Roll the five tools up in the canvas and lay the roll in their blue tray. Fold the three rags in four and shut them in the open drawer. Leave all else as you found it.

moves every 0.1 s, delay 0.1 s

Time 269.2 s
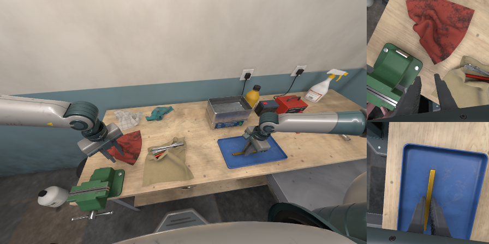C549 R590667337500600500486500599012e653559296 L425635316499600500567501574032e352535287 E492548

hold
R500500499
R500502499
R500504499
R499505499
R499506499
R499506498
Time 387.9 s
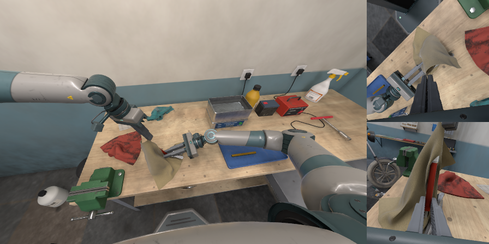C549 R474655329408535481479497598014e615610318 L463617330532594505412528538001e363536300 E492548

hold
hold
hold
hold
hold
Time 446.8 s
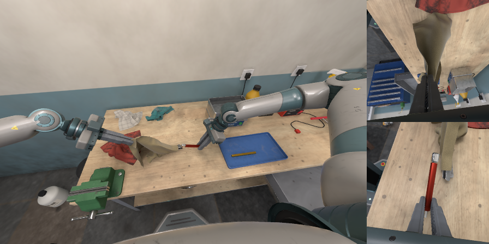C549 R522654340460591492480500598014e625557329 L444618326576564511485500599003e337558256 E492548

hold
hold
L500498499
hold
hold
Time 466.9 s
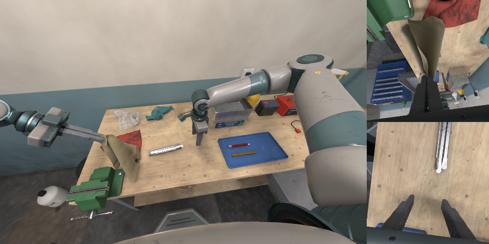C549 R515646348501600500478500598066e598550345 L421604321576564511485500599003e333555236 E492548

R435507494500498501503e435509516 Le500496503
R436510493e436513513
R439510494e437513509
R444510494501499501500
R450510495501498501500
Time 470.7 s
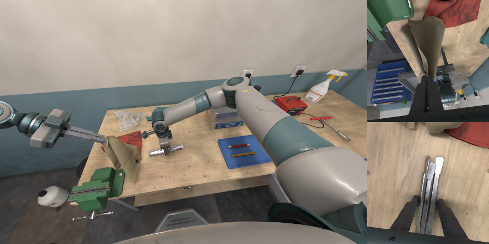C549 R474672345501600500475500597048e552571351 L421607321576564511485500599003e334555237 E492548

hold
hold
hold
R501499499500500500495
hold
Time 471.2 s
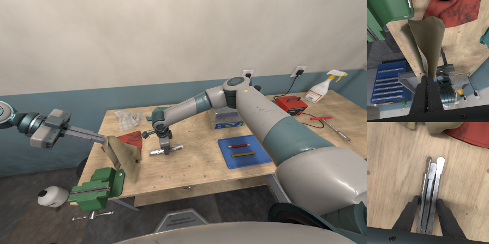C549 R474672345500600500475500597040e553571351 L421607321576564511485500599003e334555237 E492548

R501499499500500500495
hold
R501500499500500500495
hold
hold
hold
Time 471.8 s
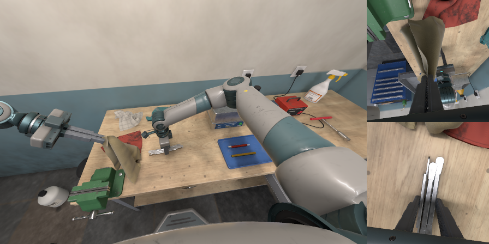C549 R474672345500600500475500597038e553571351 L421607321576564511485500599003e334555237 E492548

R501500499500500500505
hold
hold
hold
hold
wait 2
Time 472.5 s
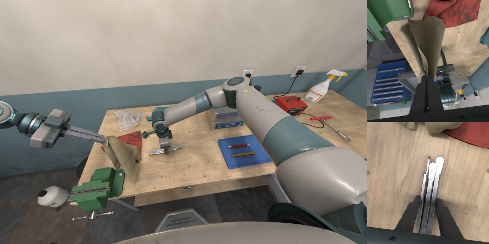C549 R474672345500600500475500597038e553571351 L421607321576564511485500599003e334555237 E492548

hold
hold
hold
hold
hold
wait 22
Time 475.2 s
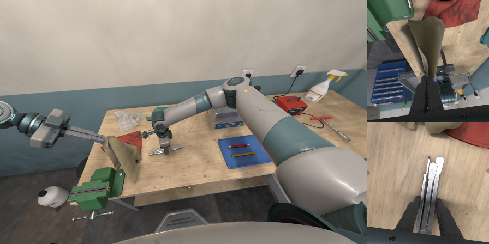C549 R474672345500600500475500597038e553571351 L421607321576564511485500599003e334555237 E492548

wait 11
R502497499
R504494499
R505491499
R504489500
hold
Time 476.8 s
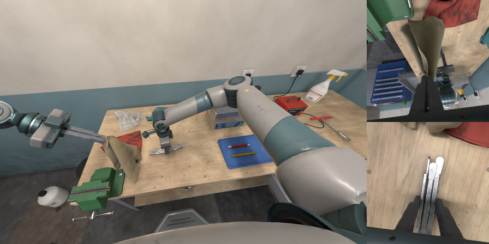C549 R475671345500600500475500597038e554571351 L421607321576564511485500599003e334555236 E492548

R502495499
hold
hold
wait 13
R502497499500499500500
R507497499500496500500e502494501
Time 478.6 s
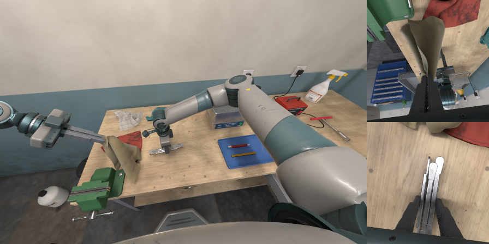C549 R475670345500600500475500597038e554570351 L421607321576564511485500599003e334555236 E492548

R513496499500491500500e506494501
R519496499500487500500e512493501
R523496499500484500500e517494501
R526496499500482500505
R528496498500480500500
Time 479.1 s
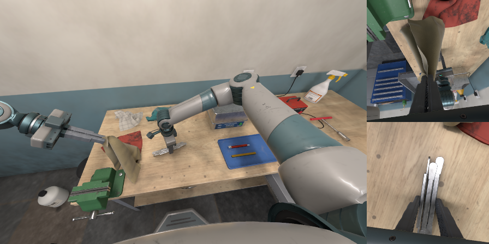C549 R481669345500600500460500592038e558568351 L421607321576564511485500599003e334555237 E492548

R530495498500478500500
R532495498500477500500
R533495498500477500500
R535496498500477500500
R535496497500477500500
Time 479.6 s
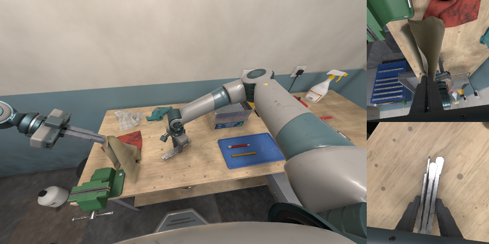C549 R492668345500600500436500577038e569564351 L421607321576564511485500599003e334555236 E492548

R536496497500477500500e528487497
R535496498500478500500
R536498498500479500500
R538498497500479500500
R541500496500478500500
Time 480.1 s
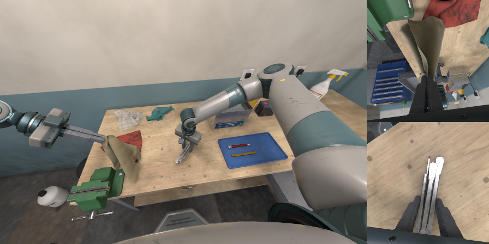C549 R508667344500600500413500549038e582559350 L421606321576564511485500599003e334555236 E492548

R545501496500477500500
R547502495500477500500
R548502496500476500500
R547503496500477499500e541498484
R544503496500478499500e541504482
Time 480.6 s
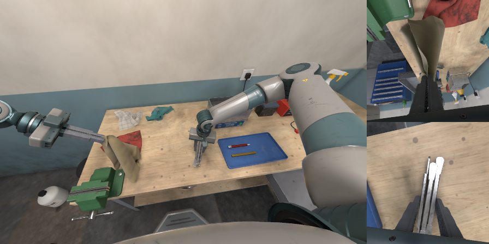C549 R526668343499600500402499517038e598557345 L421606321576564511485500599003e333555236 E492548

R541503495500480500500
R535502496500483500500
R528501497500486500500e526501486
R517500498e515504491
hold
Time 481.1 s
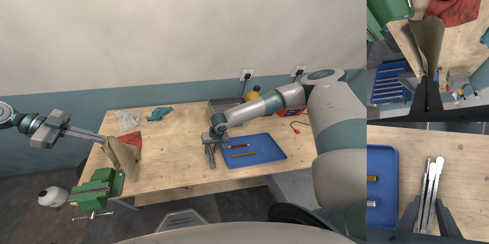C549 R541671342500600500400500491038e612559338 L421607321576564511485500599003e333555237 E492548

hold
hold
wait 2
R501499499
R501501499
R501502499
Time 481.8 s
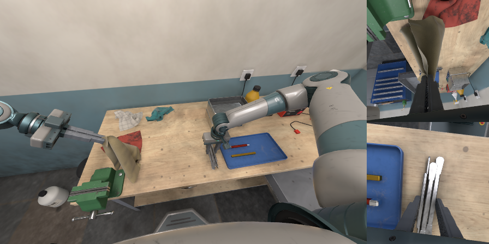C549 R542671341500600500401500490038e615560336 L421607321576564511485500599003e333555237 E492548

R501502499
R501501499
hold
hold
hold
R501500499500500500490
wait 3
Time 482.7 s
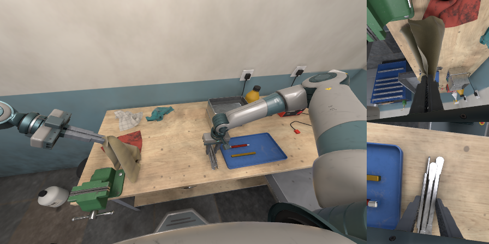C549 R542672341500600500401500490037e615560336 L421607321576564511485500599003e333555237 E492548

hold
hold
hold
hold
hold
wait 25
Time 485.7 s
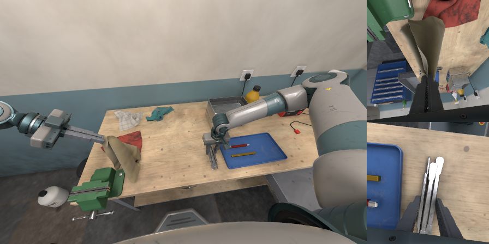C549 R542672341499600500401499490037e615560336 L421607321576564511485500599003e333555237 E492548

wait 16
R501500499500500500506
hold
R501500499500500499513
hold
hold
hold
hold
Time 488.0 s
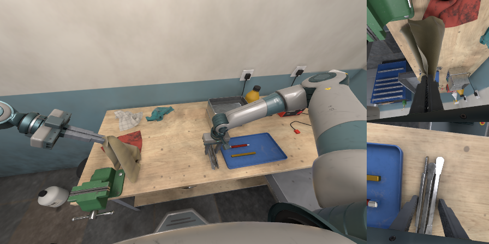C549 R542672341500600500401500490050e614560337 L421607321576564511485500599003e333555237 E492548

hold
R500498499500500501506
R500495499
R501489499
R501481499
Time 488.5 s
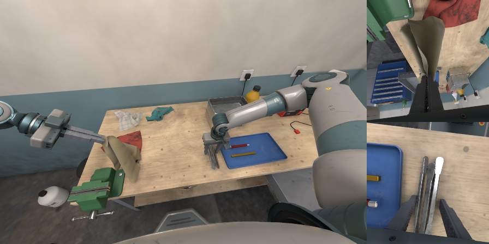C549 R542672341500600500401500490056e615560336 L421607321576564511485500599003e333555237 E492548

R501473499501500500504
R501471499
R501473499
R501483499
hold
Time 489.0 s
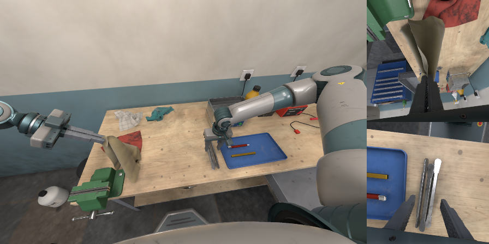C549 R542662341500600501401500489060e617555335 L421607321576564511485500599003e333555237 E492548

hold
hold
R500494500499503501500 L503490499497498503500
R500488500499508503500 L505481500495495507500
R499481500498512505500 L507470500491493511500
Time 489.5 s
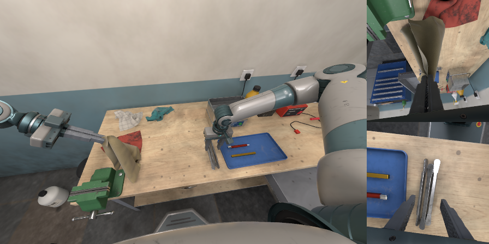C549 R542660341499600500400499491060e617553335 L421606321575565511484501599003e333555237 E492548

R500478500498515506500 L509464500489491513500
R499475500498517507500 L510460500488490514500
R499475501497518508500 L510459501488489514500
R498476500497518508500 L511462502488488514500
R498478501496517508500e515491487 L511465501488487514500
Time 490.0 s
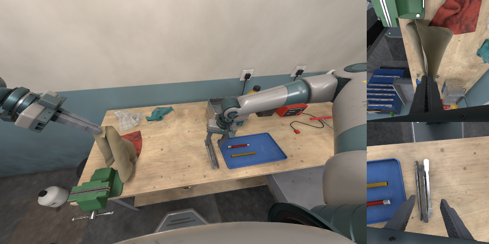C549 R541652342491600498401491511060e624550330 L424593322562578509472511595003e334548245 E492548

R498482500496516507500e512495489 L512472502490486512500
R498485501496515507500e512497489 L512477501491486511500
R498487500496514506500 L513482502492485509500e512475528
R497488501495513507500 L514484502492485508500e513474527
R497489501495513507500 L515485503492484508500e515472528
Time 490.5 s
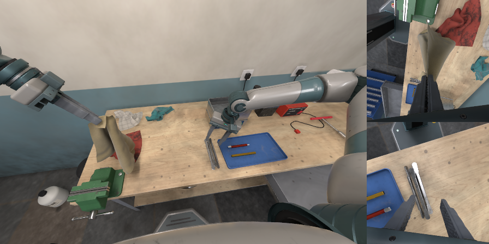C549 R540643343479598496409482536060e630548324 L429580323544589507449518584003e339537259 E492548

R497490500495513507500 L515486503492483508500e516472527
R497490500495513507500 L516487504493482508500
R497490500495513507500 L516487504493482507500
R497491500494513508500 L517488504493481507500
R497492500494513508500 L517489504493481506500
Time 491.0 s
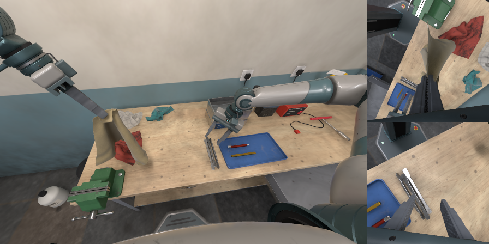C549 R538640343470595494418477552060e635549320 L435576324534594507430520569003e345526269 E492548

R497493500494512508500 L518490504493481506500
R496493500494512508500 L518491504494481505500
R495493500494511508500 L518492505494481505500
R495494500494511508500 L518493505494481505500
R495494500494511508500 L518495505494481505500
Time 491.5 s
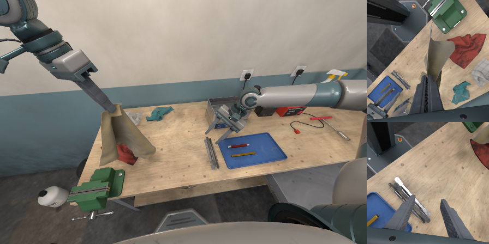C549 R537637344457590492433474569060e639551315 L442571327523597505412519543003e354516279 E492548

R495495500494511508500 L518496504494482504500e524478519
R495495500494511508500 L518497505495482504500
R494496500493511508503 L518498505496482503500
R492496500492511508500 L518500505497481503500
R491496500492510508500 L519502505497480503500
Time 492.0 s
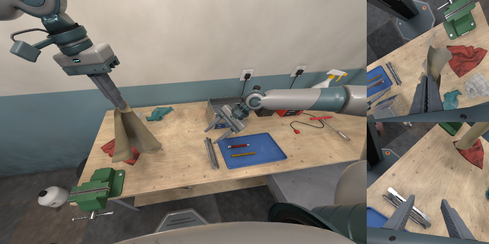C549 R534635344446583492448474581063e643554311 L450571330516599502403516516003e363507287 E492548

R489496499491510509500 L520503506497479504500
R488496499490510509500 L522504506497478504500
R488497500489511510500 L523505507497476504500
R488497500489511510503 L523505507498476504500
R487497499489510510500 L522505507498476504500e534482515
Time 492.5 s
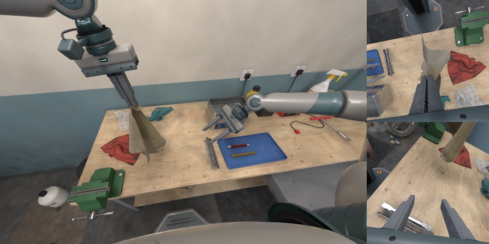C549 R530634345434574489464481591063e644557310 L459572333510599501402510485003e374500294 E492548

R487496499489509509503 L521506506498477504500
R487497499489509508500 L520506506499477504500
R487497499489508508500 L519506505499479504500
R488498499491508507500e498508502 L517505505499481504500
R489498499492507507500e499507501 L515505504499483503500
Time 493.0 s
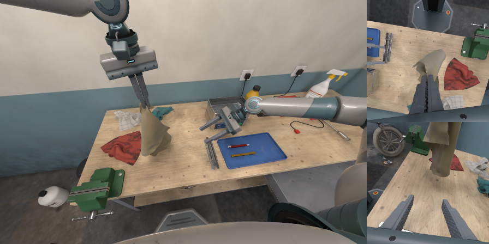C549 R525633345424564488478493597068e644562309 L468575336503600501412503454003e388493299 E492548

R491498499493506505500 L512503504499485502500
R493498499495504504503 L509503502500488502500
R495498499497502503500 L505501501500493501500
hold
L500499498500499500500
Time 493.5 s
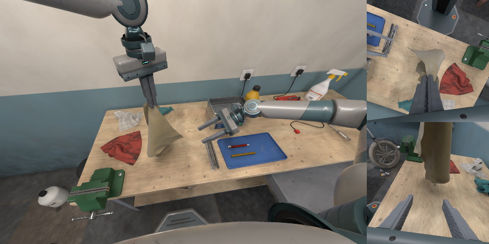C549 R522633345419557488485500599071e643564309 L472577338500600500421500439003e397490302 E492548

L499499498
hold
hold
hold
R499499498
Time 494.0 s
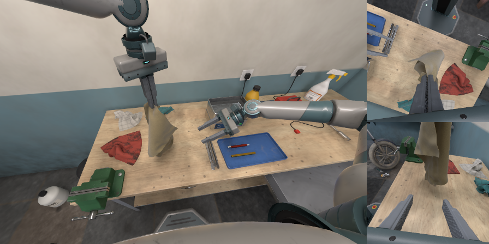C549 R522633345419557488485500599071e644565309 L473576338500600500421500438003e397490302 E492548

R497498498 L497499498
hold
R497498498
hold
hold
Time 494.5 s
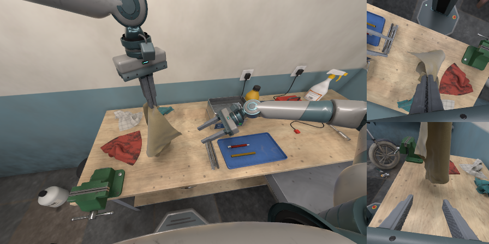C549 R522633345419557488485500599071e643564309 L472576337500600500421500438003e397490302 E492548

hold
hold
hold
hold
hold
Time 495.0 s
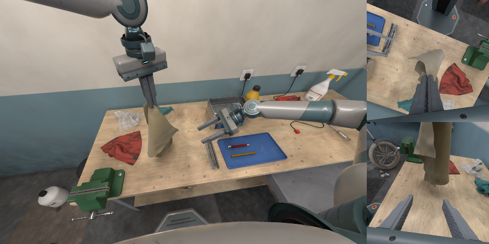C549 R521633345419557488485500599071e643564309 L472576337500600500421500438003e397490302 E492548

hold
hold
hold
hold
hold
